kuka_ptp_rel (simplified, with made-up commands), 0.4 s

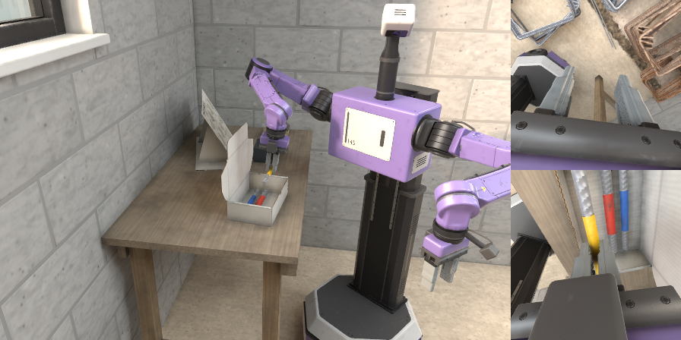R joints 137 58 51 133 -47 -96 62, 380 -214 172, 5 -8 -100, 53 -84 9, 11. L joints 117 73 63 88 -47 -109 -55, 504 468 163, -1 -1 -100, 97 -23 -1, 52. Torso joints 718. Base. Camera 1327 757 801, -60 -67 -43, -75 67 0

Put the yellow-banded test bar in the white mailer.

R: PTP_REL {A1 -11.89, A2 -1.93, A3 -4.61, A4 -0.92, A5 -18.15, A6 10.49, A7 1.62}
R: GRIP(0.1)
L: PTP_REL {A1 0.12, A2 -0.03, A3 0.01, A4 0.10, A5 0.09, A6 -0.18, A7 0.22}
